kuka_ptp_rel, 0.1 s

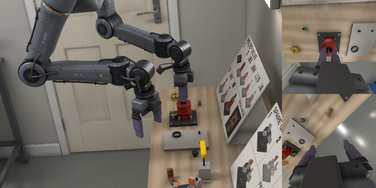R joints -37 0 1 127 16 -90 18, 221 -270 183, 0 0 -100, -57 -82 0, 94. L joints -3 2 -34 90 -3 -86 25, 344 39 108, 0 0 -100, -20 -98 0, 20. Torso joints 719. Base. Camera 366 -1561 1043, -11 87 -49, 99 6 -11

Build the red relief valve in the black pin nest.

L: PTP_REL {A1 -0.30, A2 -0.08, A3 1.15, A4 2.50, A5 -0.38, A6 -2.29, A7 -0.78}
L: GRIP(31.9)
